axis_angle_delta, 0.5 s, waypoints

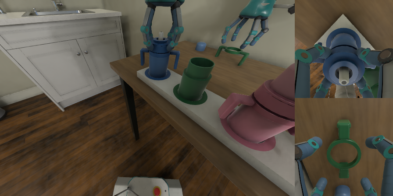R 613 -350 879, 0 1 -100, 23 97 1, 86, tips 0 -50 123, 50 0 123, 0 50 123, -50 0 123. L 458 -23 915, 0 0 -100, 65 -76 0, 52, tips 0 32 122, 33 0 122, 0 -33 122, -33 0 122. Base. Camera 159 3 999, 70 2 -71, 3 -100 0

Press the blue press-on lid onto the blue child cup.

right position: 0.0 0.0 -1.8; gripper: 7.0; thumb: 0.0 1.0 0.0; index: -0.8 0.0 0.0; middle: 0.0 -0.8 0.0; ring: 0.8 0.0 0.0
left position: 0.0 0.0 -0.4; gripper: 5.8; thumb: 0.0 0.4 0.0; index: 0.4 0.0 0.1; middle: 0.0 -0.4 0.1; ring: -0.4 0.0 0.1
base: 0.0 0.0 0.0
